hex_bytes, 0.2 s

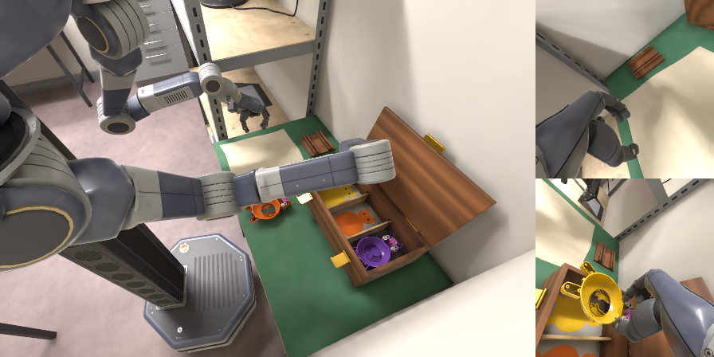R 207 511 421, 25 96 12, -3 -12 99, 16, tips 15 25 124, 15 66 125, 7 45 63, -10 42 56, -22 42 51. L -62 582 686, 0 100 0, -92 0 -38, 45, tips 15 -17 124, 24 -77 125, 6 -77 126, -10 -40 66, -22 -40 59. Base. Camera 656, -2 79 61, 100 3 0

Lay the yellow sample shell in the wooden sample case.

7A687283F75D85A587FE2800800800800800800800800800800800800800800800800800800800800800883800800800800800800800800800800800800800800800800800800
